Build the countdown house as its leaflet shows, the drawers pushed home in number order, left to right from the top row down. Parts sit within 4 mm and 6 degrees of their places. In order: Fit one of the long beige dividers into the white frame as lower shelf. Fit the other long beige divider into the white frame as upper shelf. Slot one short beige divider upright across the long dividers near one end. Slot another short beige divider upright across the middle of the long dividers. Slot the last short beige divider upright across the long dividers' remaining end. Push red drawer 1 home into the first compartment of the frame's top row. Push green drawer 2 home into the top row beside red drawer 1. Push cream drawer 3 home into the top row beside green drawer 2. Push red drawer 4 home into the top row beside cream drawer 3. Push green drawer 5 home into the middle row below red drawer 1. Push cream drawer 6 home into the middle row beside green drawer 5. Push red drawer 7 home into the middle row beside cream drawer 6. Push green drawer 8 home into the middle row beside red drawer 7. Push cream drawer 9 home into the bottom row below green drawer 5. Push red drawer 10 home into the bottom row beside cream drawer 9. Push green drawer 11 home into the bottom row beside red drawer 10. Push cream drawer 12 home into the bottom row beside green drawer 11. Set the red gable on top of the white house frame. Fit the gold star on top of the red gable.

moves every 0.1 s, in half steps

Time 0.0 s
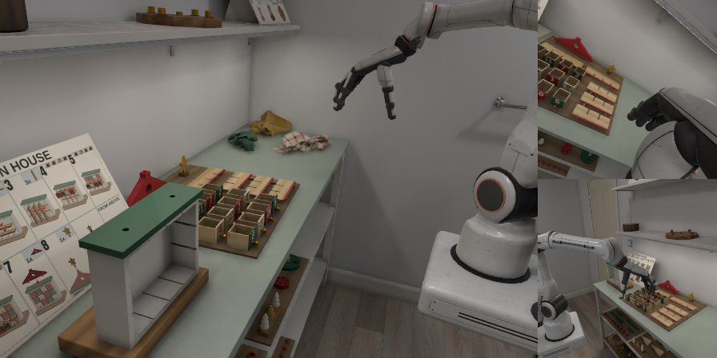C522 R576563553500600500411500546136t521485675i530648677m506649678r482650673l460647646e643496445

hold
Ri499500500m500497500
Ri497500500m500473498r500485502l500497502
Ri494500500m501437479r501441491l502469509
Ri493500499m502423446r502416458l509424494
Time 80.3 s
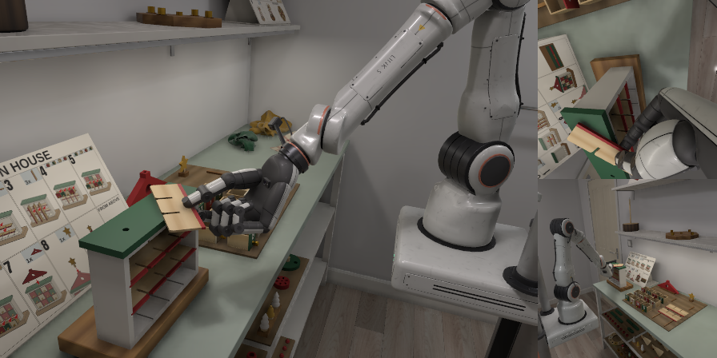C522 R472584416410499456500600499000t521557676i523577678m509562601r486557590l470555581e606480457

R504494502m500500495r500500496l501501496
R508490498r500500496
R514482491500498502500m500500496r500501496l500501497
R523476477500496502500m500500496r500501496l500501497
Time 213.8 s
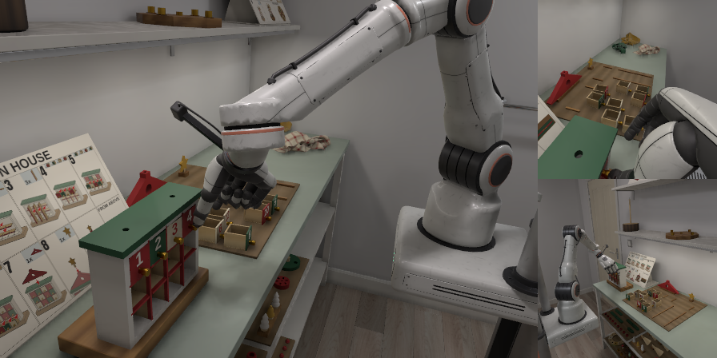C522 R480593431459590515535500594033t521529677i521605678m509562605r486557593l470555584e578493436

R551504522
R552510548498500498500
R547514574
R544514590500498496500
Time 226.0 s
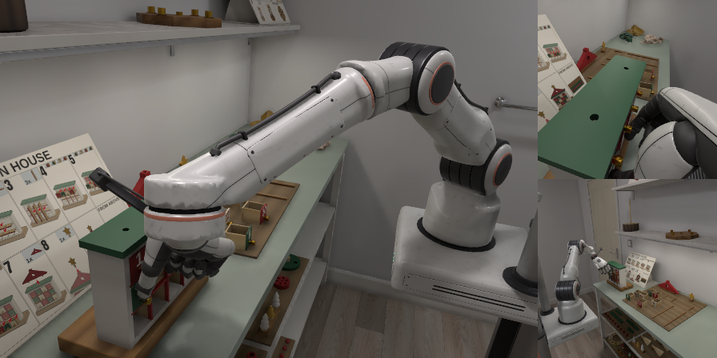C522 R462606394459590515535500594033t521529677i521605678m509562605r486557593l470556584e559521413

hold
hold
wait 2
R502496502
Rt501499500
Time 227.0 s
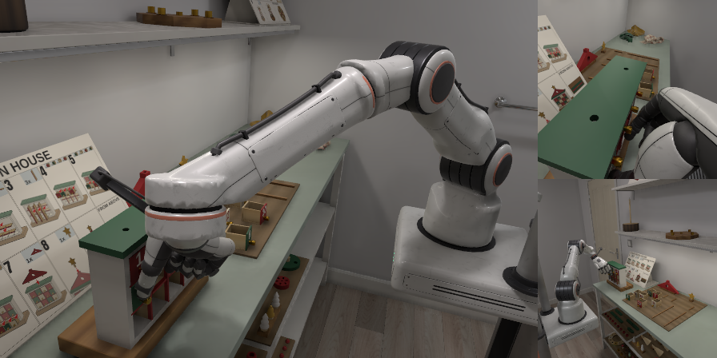C522 R463606394459590515535500594033t521528677i521605678m509562605r486557593l470555584e559521413

R532498497t501500500
R544498502t500501500
R549500524500500502500
R546502552
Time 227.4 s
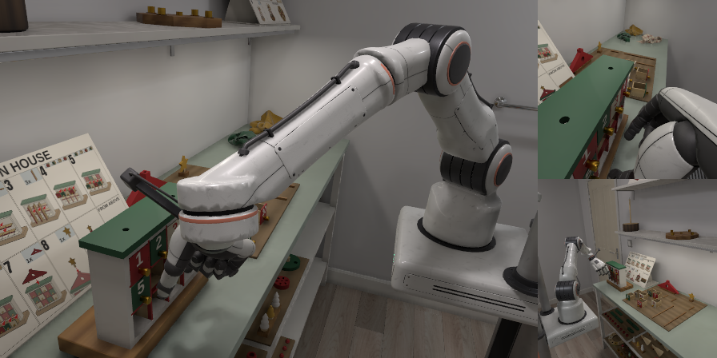C522 R471607397458589515534501594033t522529677i521605678m509562605r486557593l470555584e564514415

R541506576500498500500
R536506593
R530506601
R528506603
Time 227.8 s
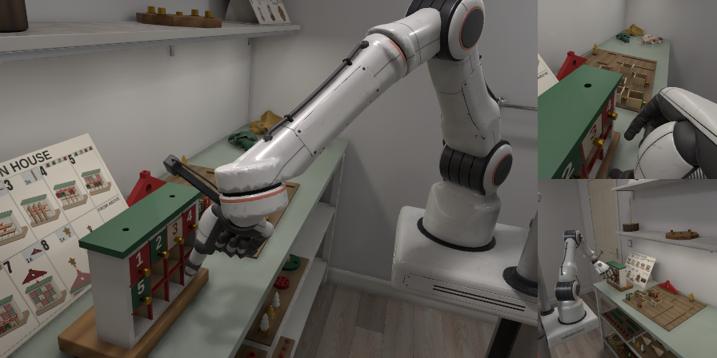C522 R477608414457589514533501594033t522529677i521605678m509562605r486557593l470555584e571502425

R526506603502500500500
R524506605
R520504605502500500500
R516504607
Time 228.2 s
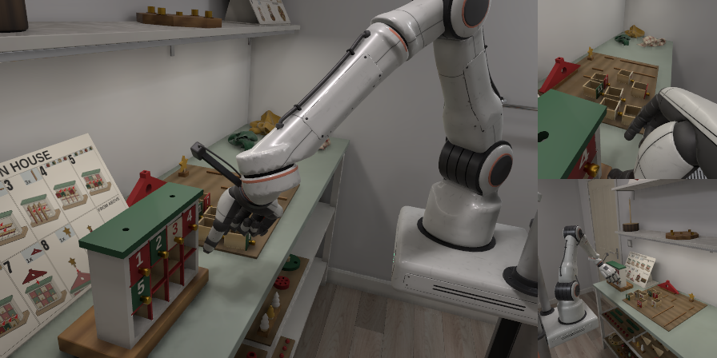C522 R483610439456589513532501595033t522529677i521605678m509562605r486557593l470555584e576494436

R510502606502500500500
R504502608
R502502608502500500500
R500504604
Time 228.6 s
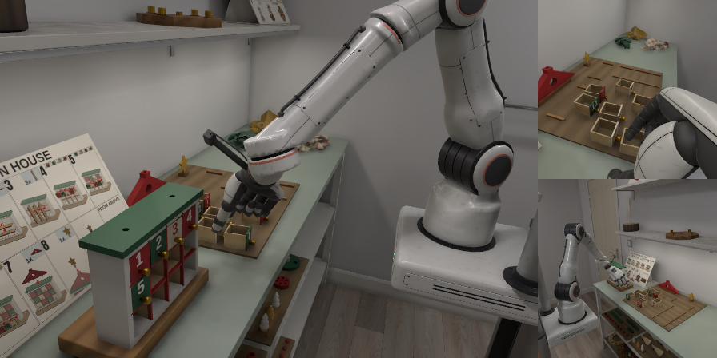C522 R483612462456589513531502595033t522529677i521605678m509562605r486557593l470555584e580490445

R498508598504500500500
R498514588504500502500
R499520568
R500524546502500502500
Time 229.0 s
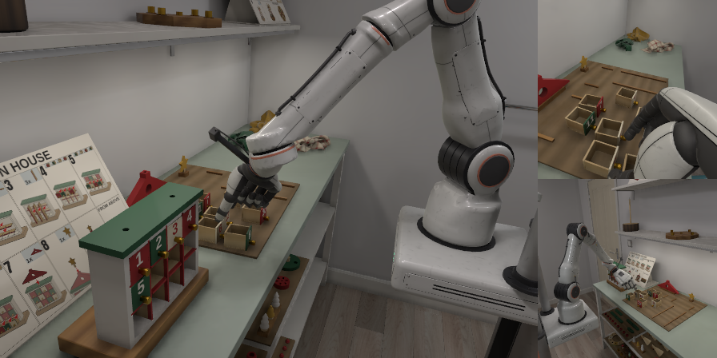C522 R483616479455589513530501595033t522529677i521605678m509562605r486557593l470555584e579489452

R501522522
R500512506
R500504502
hold
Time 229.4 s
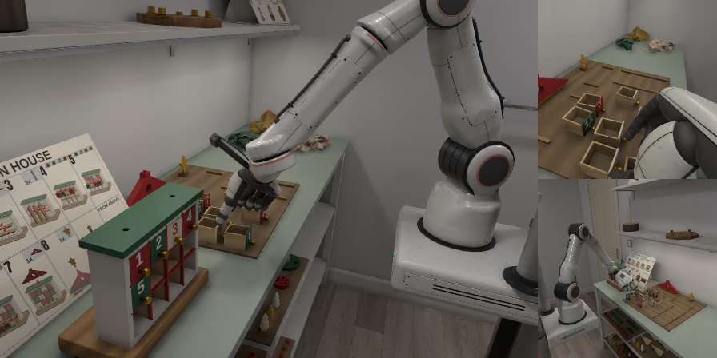C522 R483619481455588514530500595033t522529677i521605678m509562605r486557593l470555584e577490452

hold
hold
R500508500
R498520498500502500500
R498532498
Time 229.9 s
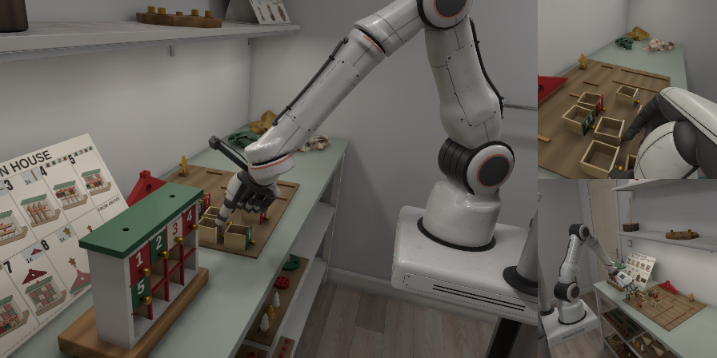C522 R482621480455588514531500595033t522529677i521605678m509562605r486557593l470555584e575491451

R498536500
R492526504
R488514506500500500500
R488506504
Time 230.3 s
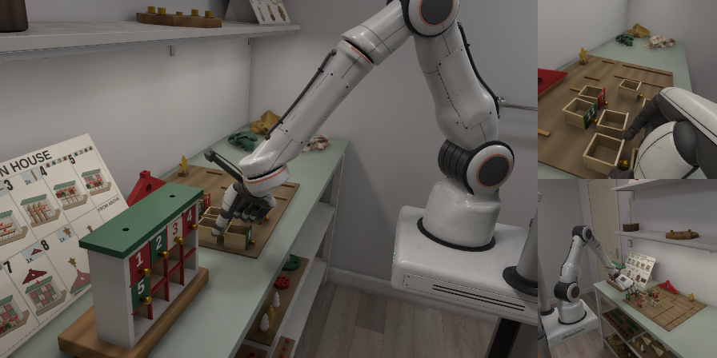C522 R480627481456588515531500595033t522529677i521605678m509562605r486557593l470555584e569495451

R492500504
R498498504
R500498502
hold
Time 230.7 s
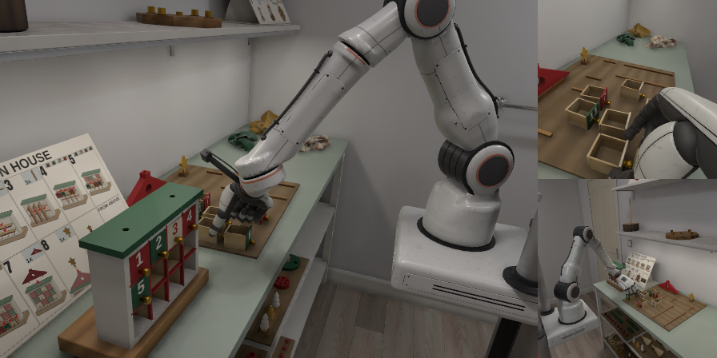C522 R479627481456588515531500595033t522529677i521605678m509562605r486557593l470555584e568495451

hold
Rt500503500i501496500
Rt500505500i501494500
Ri500494500
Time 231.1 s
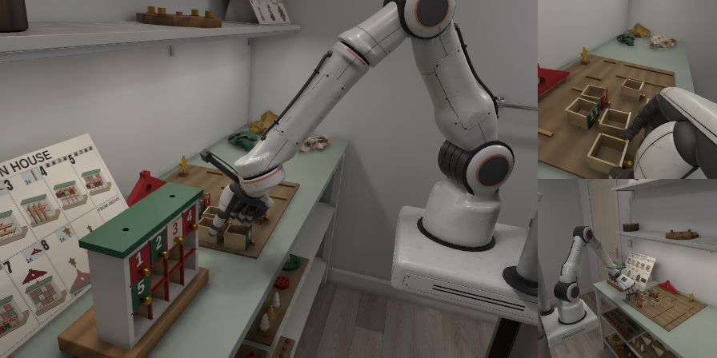C522 R479627481456588515531500595027t522532677i522601678m509562605r486557593l470555584e568495451

Rt500504500i500495500
Rt499500500i500498500
Rt500505499i501493499m500500498r500500499l500500499
Rt500511498i501488497m500499495r500500496l500500496
Rt501515497i501485496l501500496
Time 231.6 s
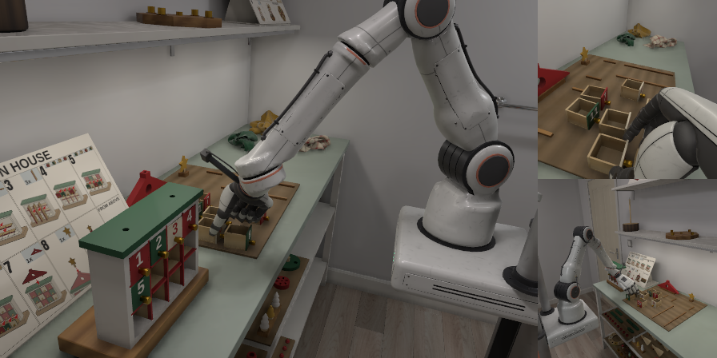C522 R479627481456588515531500595025t521533677i522598678m509561603r486557592l470556583e568495451

Rm500500495r500500496l501501496
R502496502t501516497i501486497m500500495r500500496l501501496
R500494502r500500496
R496484504i502486497m500500496r500501496l500501497
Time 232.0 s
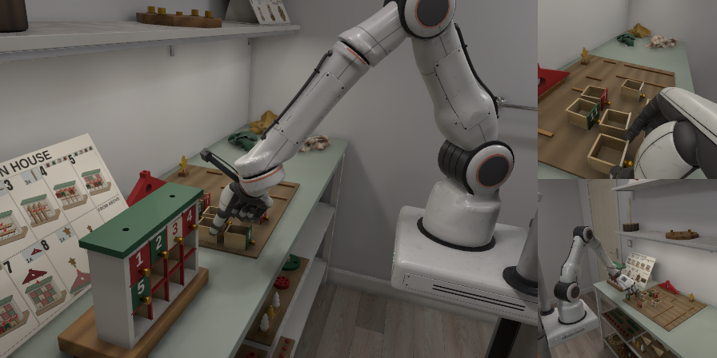C522 R479627481456588515531500595024t521534677i521598678m509561597r486557587l470557578e568495451

R494470504m500500496r500501496l500501497
R496452502
R502440496m500501496r499501496l500501497
R511440478
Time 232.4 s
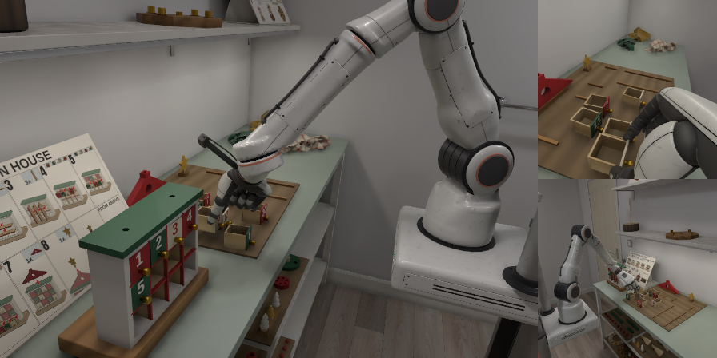C522 R478618481456588514531500595024t521534677i522598678m509561592r486558582l470558574e573492452

R520450455502502502500
R527464431m500502498r500502499l500501499
R535474413
R538484402500502502500
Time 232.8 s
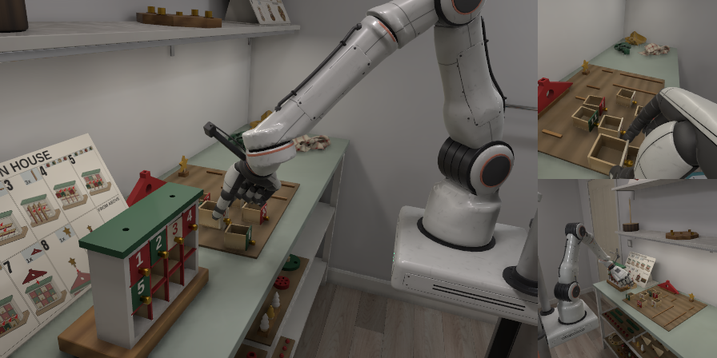C522 R483609467455588516532499595025t521534677i522598678m509564589r486559580l469559573e581489448

R538488400r499502499
R536490398
R532490399
R524490395498500500500
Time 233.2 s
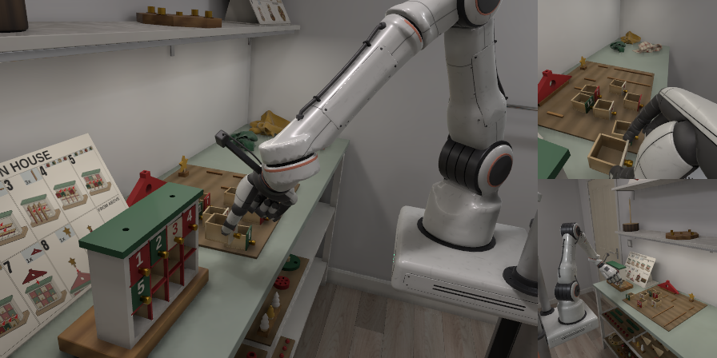C522 R490607448454587517533499594025t521534677i522598678m509564589r485561580l469559572e583489441

R512490395498502502500
R498492394
R486494394500500500500
R476494395
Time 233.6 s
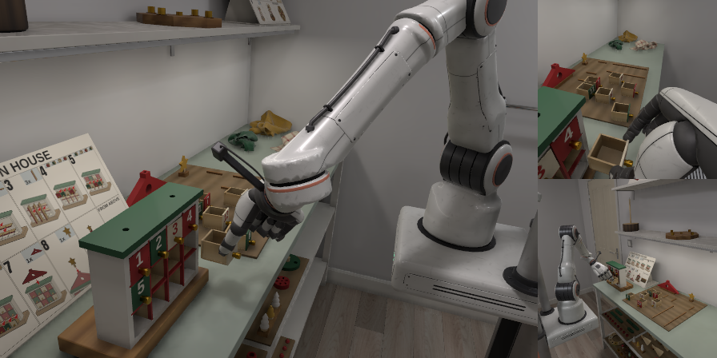C522 R490604422454587518534499594025t521534677i522598678m509564589r485561580l469559572e580494430

R472494395498500502500
R468496405
R465498415498500504500
R464498439
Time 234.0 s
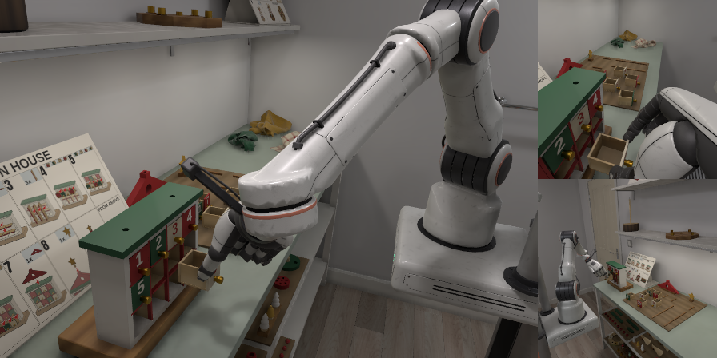C522 R483603401453586519536499593025t521534677i522598678m509564589r485561580l469559572e573503419

R464498461
R473498483
R484500497
hold
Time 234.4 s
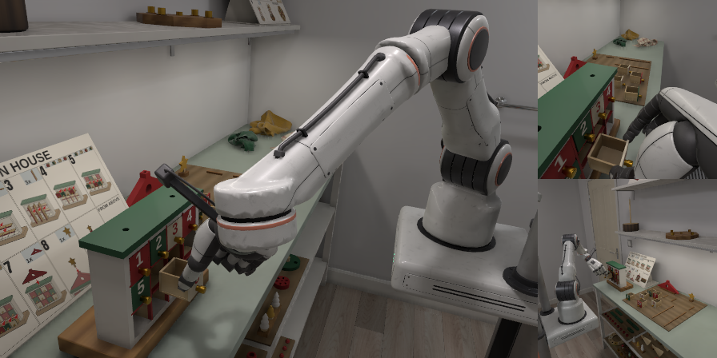C522 R477603395453586518535500594025t521534677i522598678m509564589r485561580l469559572e570509415

hold
hold
R498496502498500500500
R494496504496500498500
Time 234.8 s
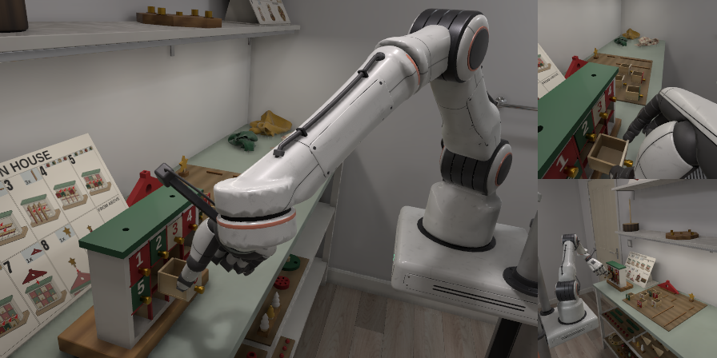C522 R477603395452586517535501594025t521534677i522598678m509564589r485561580l469559572e570508415

R488496506494498498500
R486496507494498498500
R480496509
R476498511
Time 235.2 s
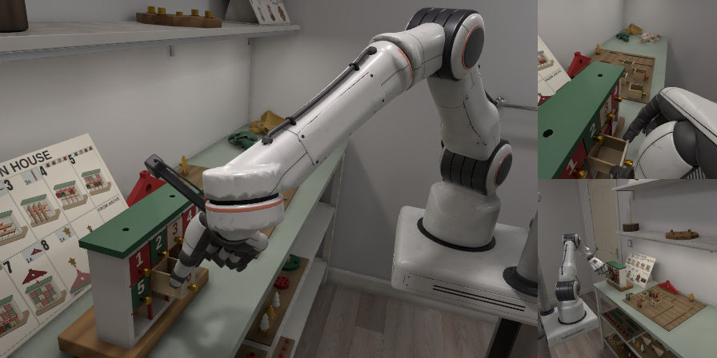C522 R473603396454587514534503594025t521534677i522598678m509564589r485561580l469559572e568508417

R469502513
R465500513
R469500513
R478500511
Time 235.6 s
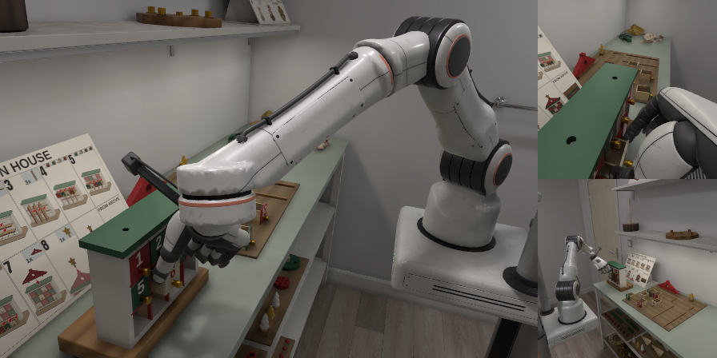C522 R466604399454588514535503594025t521534677i522598678m509564589r485561580l469559572e564512417

hold
R498498502
R500496502
hold
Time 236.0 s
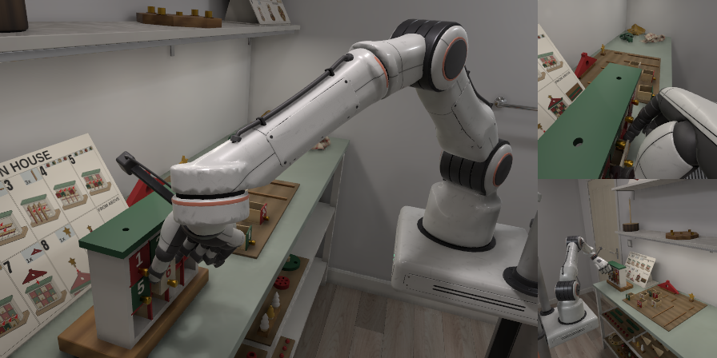C522 R465604399454587514534503594025t521534677i521598678m509564589r485561580l469559572e564512417

Rt502512498i502489498
R500498502t500504499i500496499
Rt500499500i500501500
R502500502t500499500i500501500
R504500502t500498500i500502500
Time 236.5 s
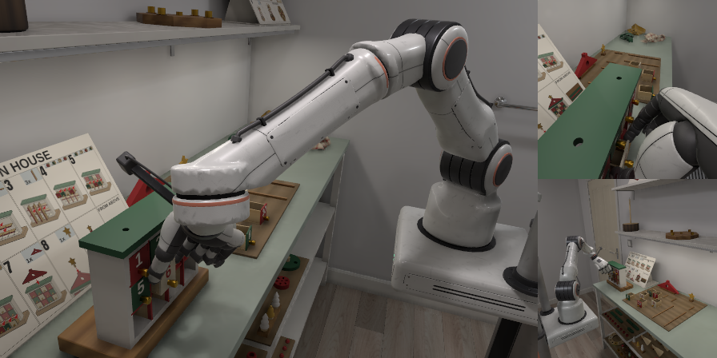C522 R465604399453587514534503594028t520532677i521599678m509564589r485561580l469559572e564512417

R508500500t500498500i500502500
R514500497t500496500i500504500
R524500497500500498500
R530500501t501498500m500498507r500499502l501497504
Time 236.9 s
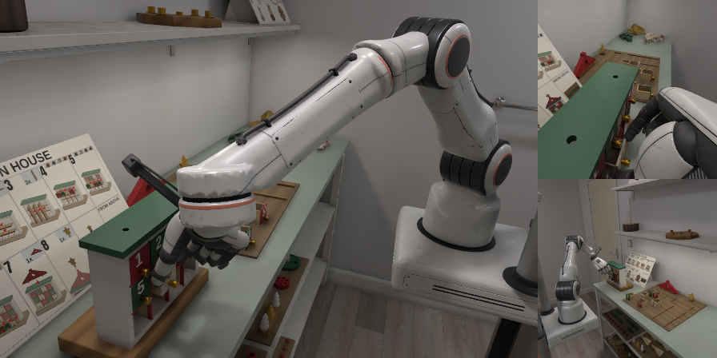C522 R467604399454588514534503594033t520529677i521603678m509564589r485561580l469559572e565511417

R529504515502502498500m500499508r500497509l500498504
R523508531m500499508r501498506l500497508
R513508531502500498500m500500509r501499504
R505504524502500498500m500499508r500500503l501500503
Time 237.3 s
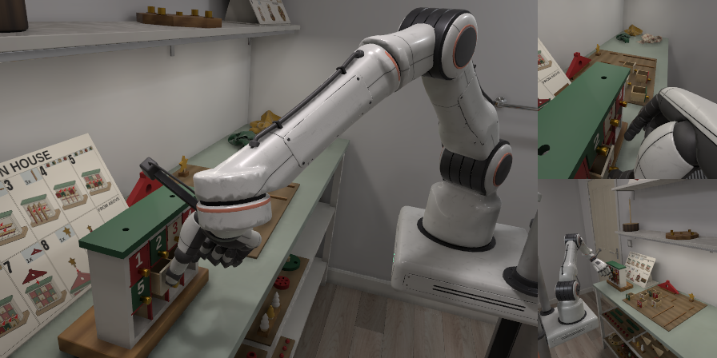C522 R472606403455588515535502594033t521529677i521604678m509562599r486558587l469556580e567508419

R495500514502500498500m500499505l501500502
R486500511m500500503r499500503l501500502
R478498509r500500503l501499504
R478498509r500500503l501500502
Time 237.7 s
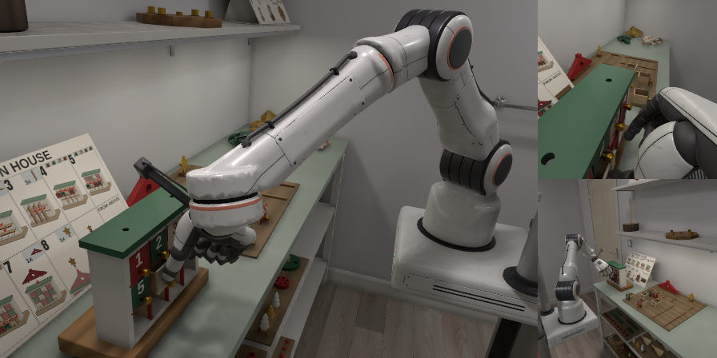C522 R469606406456588516535501594033t521529677i521604678m509561605r486558590l469556583e565509420

R484498509r500500503l501500502
R492498506r500499502
hold
hold
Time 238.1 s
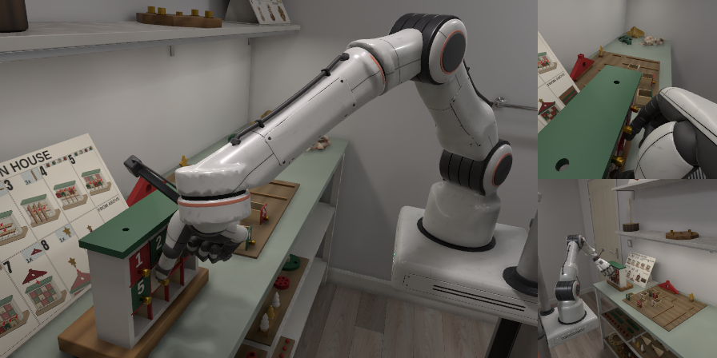C522 R466606407456588516535501594033t520529677i521604678m509562605r486557593l470556585e564510420

hold
hold
R508498498t502500500
R516498497
R532498497
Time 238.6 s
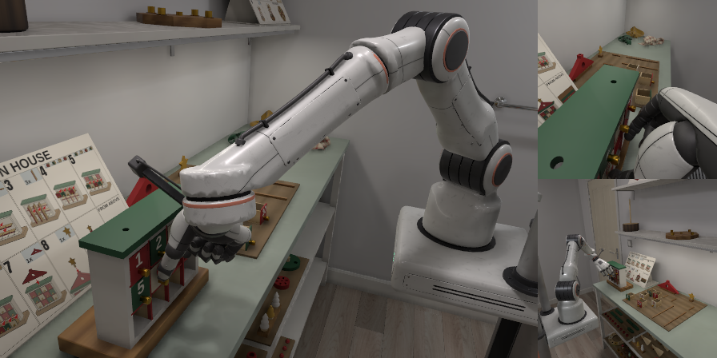C522 R468606406455588516535501594033t522529677i521604678m509562605r486557593l470556585e565510420

R544500502
R549500526500498500500t499500500
R544502556
R537504583500498498500
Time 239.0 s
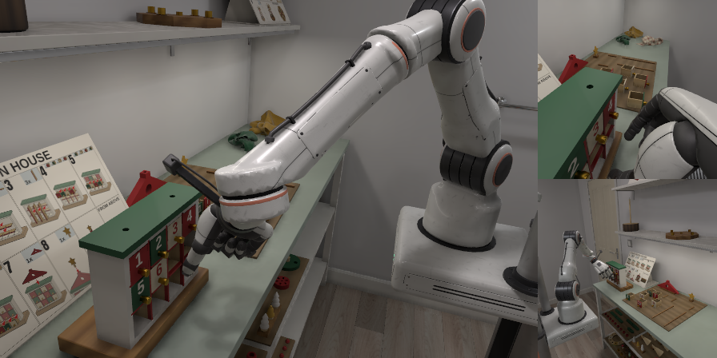C522 R478607414455588515533501594032t521529677i521604678m509562605r486557593l470556585e571502424

R530504599500498498500
R524504605500498498500
R520504607502498498500
R512504608502498500500
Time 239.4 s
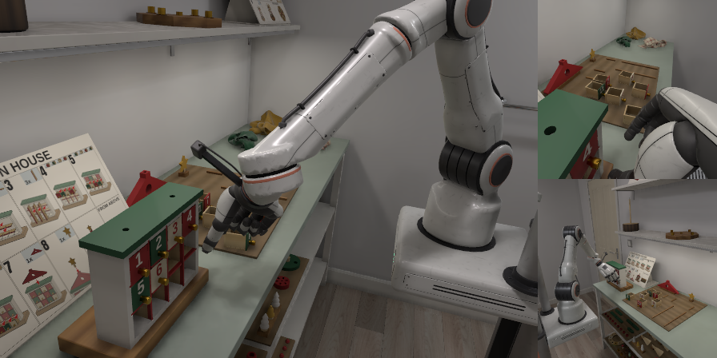C522 R482609437455588514530501595033t521529677i521604678m509562605r486557593l470556585e577494435

R504504610502498500500
R496502610502498498500
R488500609502498498500
R484500611502498500500
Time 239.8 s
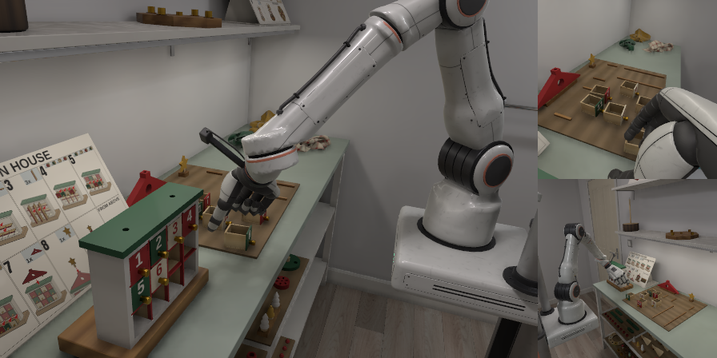C522 R481610457455589512528501596033t521529677i521604678m509562605r486557593l470556585e579490445

R480500611
R480500609502498500500
R480502607502498500500
R480500611502498502500
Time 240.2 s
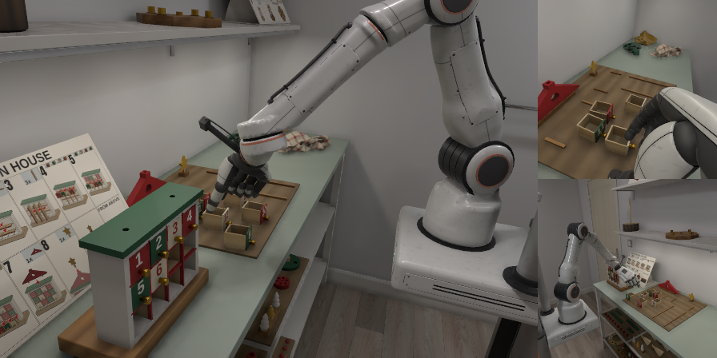C522 R476611484455589511526501597033t521529677i521604678m509562605r486557593l470556585e579489453

R480500611502498502500
R480502611502498502500
R480504609502498502500
R482508603
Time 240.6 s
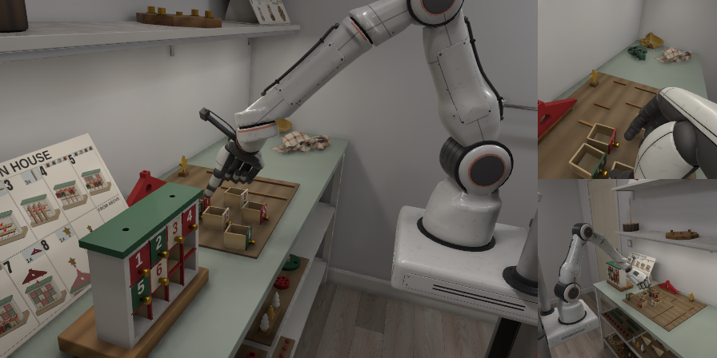C522 R472612507455589510523501597033t521529677i521604678m509562605r486557593l470556585e576490461

R482512593504498500500
R487520569
R492526546502498502500
R495522524
